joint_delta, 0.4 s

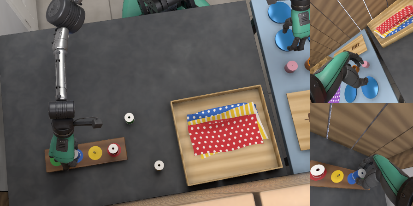R joints 47 59 -10 62 42 -69 17, 560 -648 101, 0 1 -100, 81 -59 -1, 24, tips 15 26 124, 23 65 126, 6 65 125, -10 43 56, -22 42 51. L joints 65 53 -53 114 51 -78 42, 541 173 124, -1 0 -100, -99 17 1, 46, tips 15 -16 124, 24 -77 125, 6 -77 125, -10 -40 66, -21 -39 59. Torso joints 220. Base. Camera 793 -483 1327, -21 12 -97, 46 89 1

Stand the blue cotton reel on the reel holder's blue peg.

R490498502491499516496485t502521494i498488497m500489496r500500500l500500500 L500500500500500500500501t500500500r500500500l501500500 B500500500
